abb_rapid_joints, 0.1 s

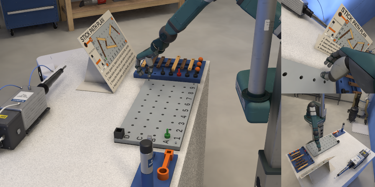R joints -56 48 91 4 0, 407 550 997, 0 0 -100, 56 83 0, 26, tips 15 26 125, 24 67 126, 6 68 125. Torso joints 768. Base. Camera -1160 471 1774, 87 6 -49, 5 -100 -4
MoveAbsJ [-56.4,48.1,91.3,3.5,0.4], vmax, fine, tool0;
g_MoveTo 26.1;
Set_thumb [14.9,26.3,124.6];
Set_index [23.5,67.1,125.8];
Set_middle [6.0,67.6,125.3];
Set_torso [768.5];
Set_base [0.0,0.0,0.0];

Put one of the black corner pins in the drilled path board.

MoveAbsJ [-53.2,53.4,80.7,8.4,0.2], vmax, fine, tool0;
g_MoveTo 26.0;
Set_thumb [14.8,26.4,124.6];
Set_middle [5.9,68.3,125.2];
